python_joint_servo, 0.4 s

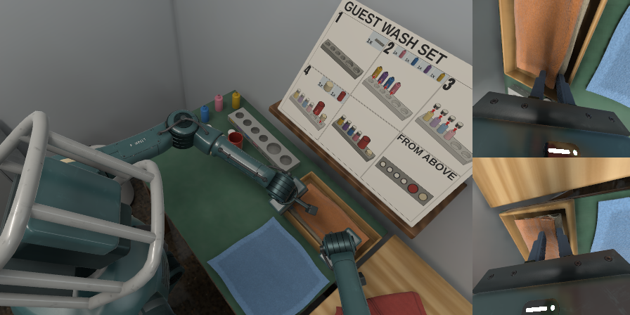R joints 98 47 -113 97 -109 56 -31, 570 -241 51, 44 0 -90, -90 0 -44, 22. L joints 87 3 -99 74 64 -72 -14, 570 -46 51, 44 -1 -90, -90 0 -44, 22. Torso joints 281. Base. Camera 112 -287 939, 38 44 -81, 79 -61 4
right.servo_j([1.706, 0.817, -1.972, 1.691, -1.911, 0.985, -0.546])
right.gripper.move(0.022)
left.servo_j([1.522, 0.060, -1.728, 1.287, 1.118, -1.263, -0.237])
left.gripper.move(0.022)
torso.move(0.281)
base.move(0.000, 0.000, 0.000)

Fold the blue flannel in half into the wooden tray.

right.servo_j([1.732, 0.829, -1.961, 1.709, -1.885, 1.014, -0.560])
left.servo_j([1.554, 0.065, -1.722, 1.299, 1.161, -1.283, -0.247])
torso.move(0.278)
